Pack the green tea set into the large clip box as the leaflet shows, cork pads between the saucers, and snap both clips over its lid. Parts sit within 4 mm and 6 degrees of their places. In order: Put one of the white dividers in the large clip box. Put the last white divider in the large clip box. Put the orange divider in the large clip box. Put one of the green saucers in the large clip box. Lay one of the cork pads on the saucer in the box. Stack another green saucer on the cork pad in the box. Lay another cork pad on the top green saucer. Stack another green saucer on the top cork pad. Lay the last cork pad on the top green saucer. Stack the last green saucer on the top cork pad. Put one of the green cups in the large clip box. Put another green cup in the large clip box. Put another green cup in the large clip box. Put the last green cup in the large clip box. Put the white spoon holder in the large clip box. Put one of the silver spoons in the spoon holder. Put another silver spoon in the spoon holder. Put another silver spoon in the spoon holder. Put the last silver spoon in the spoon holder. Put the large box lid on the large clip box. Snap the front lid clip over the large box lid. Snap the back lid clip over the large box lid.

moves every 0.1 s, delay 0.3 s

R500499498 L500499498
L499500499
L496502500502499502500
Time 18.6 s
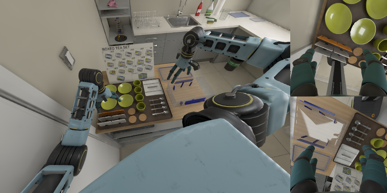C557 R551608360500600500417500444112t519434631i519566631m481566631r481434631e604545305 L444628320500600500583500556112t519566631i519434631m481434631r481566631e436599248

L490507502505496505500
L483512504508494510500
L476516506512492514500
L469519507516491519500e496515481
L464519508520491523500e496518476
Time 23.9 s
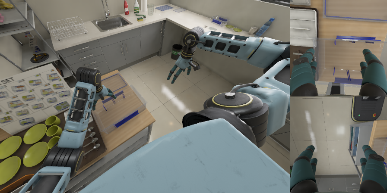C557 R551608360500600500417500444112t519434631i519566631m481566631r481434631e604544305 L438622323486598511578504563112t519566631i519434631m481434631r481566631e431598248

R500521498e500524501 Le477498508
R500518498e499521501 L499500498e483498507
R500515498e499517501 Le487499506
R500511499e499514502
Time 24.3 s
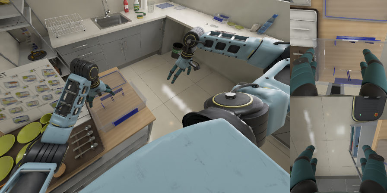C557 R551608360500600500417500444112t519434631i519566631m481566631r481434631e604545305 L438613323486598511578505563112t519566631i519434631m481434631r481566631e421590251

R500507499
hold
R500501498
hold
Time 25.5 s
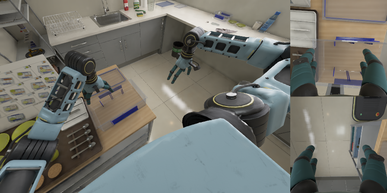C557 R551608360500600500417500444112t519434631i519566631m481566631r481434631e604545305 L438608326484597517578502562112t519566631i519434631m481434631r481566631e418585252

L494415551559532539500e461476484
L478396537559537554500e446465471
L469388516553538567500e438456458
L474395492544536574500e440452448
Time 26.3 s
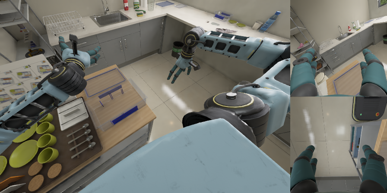C557 R551607360500600500417500444112t519434631i519566631m481566631r481434631e605545305 L430552347481497598580557517112t519566631i519434631m481434631r481566631e391564235

L505491477506510530500
L502496487503506516500
hold
L500500497
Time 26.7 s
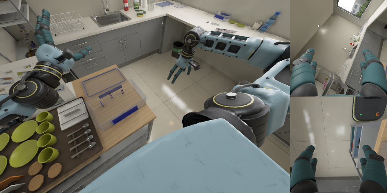C557 R551607360500600500417500444112t519434631i519566631m481566631r481434631e605545305 L432542337509479597538591516112t519566631i519434631m481434631r481566631e383554220

hold
hold
hold
hold
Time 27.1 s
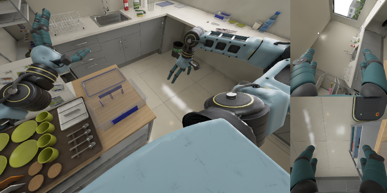C557 R551607360500600500417500444112t519434631i519566631m481566631r481434631e605545305 L432542336513479597534593516112t519566631i519434631m481434631r481566631e383554218

L500499498
L499499497
hold
L499499497
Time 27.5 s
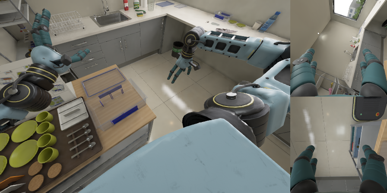C557 R551607360500600500417500444112t519434631i519566631m481566631r481434631e605545305 L432542336513479597534593516112t519566631i519434631m481434631r481566631e383554218

hold
hold
L500499498
L500499497501500502500
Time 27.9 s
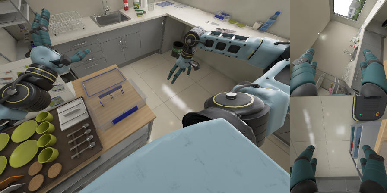C557 R551607360500600500417500444112t519434631i519566631m481566631r481434631e605545305 L432542335513479597534593516112t519566631i519434631m481434631r481566631e383554218

L499498495502502508500
L499498492503504517500
L498498487504506527500e496499481
L497501481505508538500e495497474
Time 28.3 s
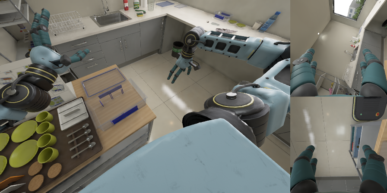C557 R551607360500600500417500444112t519434631i519566631m481566631r481434631e605545305 L432542335514479597531594516112t519566631i519434631m481434631r481566631e383554217

L494507475505510548500e495497466
L490516468505512558500
L484527461505514566500
L474540453503516573500e501498450
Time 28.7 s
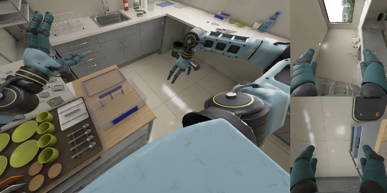C557 R551608360500600500417500444112t519434631i519566631m481566631r481434631e605545305 L432543330529483594494598519112t519566631i519434631m481434631r481566631e381553209

L462553444499519577500e504496447
L449563433494522579500
L437569422488525577500
L426568410481526573500
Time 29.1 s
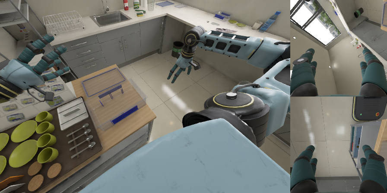C557 R551607360500600500417500444112t519434631i519566631m481566631r481434631e605545305 L425555315547513587429564529112t519566631i519434631m481434631r481566631e381552193

L420562399474527566500
L419552390468526557500
L424540385464525547500
L434527385463522537500
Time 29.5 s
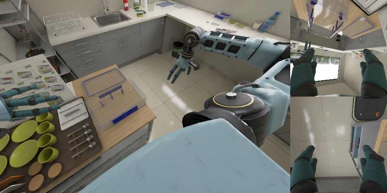C557 R551608360500600500417500444112t519434631i519566631m481566631r481434631e605545305 L403579286536565567413498549112t519566631i519434631m481434631r481566631e387550173

L447516392464518527500
L461507405467514519500
L474501424472510512500e512500484
L484498445479507508500e508502490
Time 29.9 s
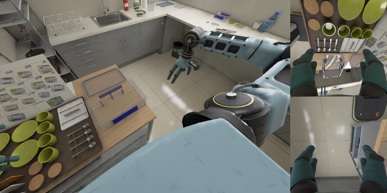C556 R551608360500600500417500444112t519434631i519566631m481566631r481434631e605545306 L379591248510595528434485574112t519566631i519434631m481434631r481566631e396550160

L491498468487504504500
L496499484
hold
hold
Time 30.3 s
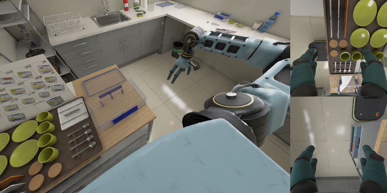C556 R551608360500600500417500444112t519434631i519566631m481566631r481434631e604545306 L372592226501600503443498582112t519566631i519434631m481434631r481566631e400550155

L501499499
hold
hold
hold
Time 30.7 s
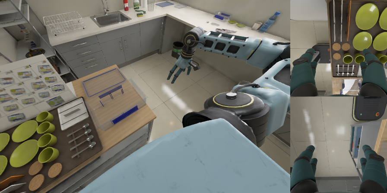C556 R551608360500600500417500444112t519434631i519566631m481566631r481434631e604545306 L372592225500600500443500582112t519566631i519434631m481434631r481566631e400550155

L501500500
hold
L502500500
hold
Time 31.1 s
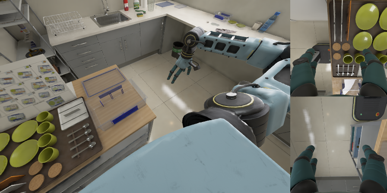C556 R551608360500600500417500444112t519434631i519566631m481566631r481434631e604545306 L372591225500600500443500582112t519566631i519434631m481434631r481566631e400550155

hold
hold
R493495497 L498508496t500495500i500505500m500505500r500495500
R485490495 L496518492t500488500i500512500m500512500r500488500
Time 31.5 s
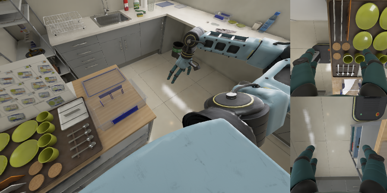C556 R551608360500600500417500444112t519434631i519566631m481566631r481434631e604545306 L372592225500600500443500582112t519566631i519434631m481434631r481566631e400550155

R473483491 L493533486t500488500i500512500m500512500r500488500
R464477487 L490545481t500489500i500511500m500511500r500489500
R456473485 L488553478t500489500i500511500m500511500r500489500
R453471484 L488555477t500489500i500511500m500511500r500489500
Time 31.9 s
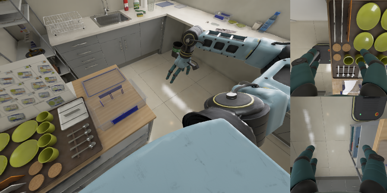C557 R547605359500600500417500444112t519434631i519566631m481566631r481434631e603546308 L371597223500600500443500582095t519555631i519444631m481444631r481556631e401550153

R453471484 L490547481t500489500i500511500m500511500r500489500
R455472485 L493535485t500489500i500511500m500511500r500489500e504502496
R463476487 L496520491t500489500i500511500m500511500r500489500
R472482490 Lt500488500i500511500m500511500r500489500
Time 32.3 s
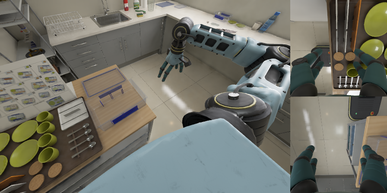C556 R532596354500600500417500444112t519434631i519566631m481566631r481434631e597553316 L367615217501600500443501582069t519542631i519456631m481456631r481544631e404549151

R484489494 Lt500488500i500512500m500512500r500488500
Lt500487500i500512500m500512500r500488500
L502499499t500488499i500513499m500513499r500487499
Lt500494499i500512499m500512499r500488499
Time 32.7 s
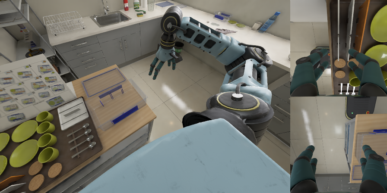C556 R521589350500600500417500444112t519434631i519566631m481566631r481434631e589557323 L366620214500600500443500582042t519527632i519469632m481469632r481531632e405549150

Lt500496500i500506500m500506500r500494500
Li500505500m500505500r500495500
Lt500494498i500508497m500508497r500492497
Lt500499500i500501500m500501500r500499500
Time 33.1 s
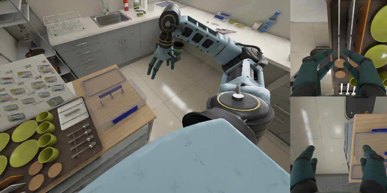C556 R520588350500600500417500444112t519434631i519566631m481566631r481434631e588558324 L366620214500600500443500582018t519517631i519482631m481482631r481518631e405549150

Li500500501m500500501r500500501
R501499498 Lt500502501i500498501m500498501r500502501
hold
hold
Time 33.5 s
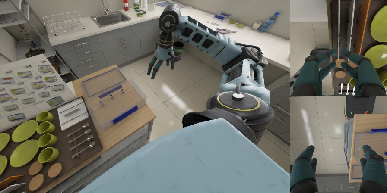C556 R520588350500600500417500444112t519434631i519566631m481566631r481434631e588558324 L366620214500600500443500582012t519514631i519486631m481486631r481515631e405549150

hold
R501500500 L495499496
L489499492
L481500487
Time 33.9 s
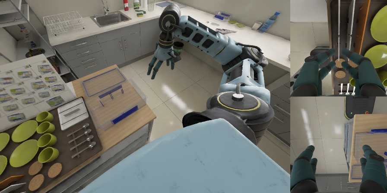C556 R520588350500600500417500444112t519434631i519566631m481566631r481434631e588558324 L366620214500600500443500582014t519515631i519485631m481485631r481515631e405549150

L476500483
L476500483
L481499486
L488499491
